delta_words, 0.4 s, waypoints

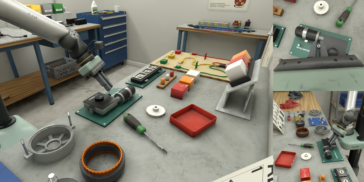R -111 332 638, 59 80 -12, -20 0 -98, 10. Base. Camera 415, 0 48 88, 100 0 0

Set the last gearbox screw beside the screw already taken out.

R right 2 up 8 away 15 tipaway 0 close 10 B500500500
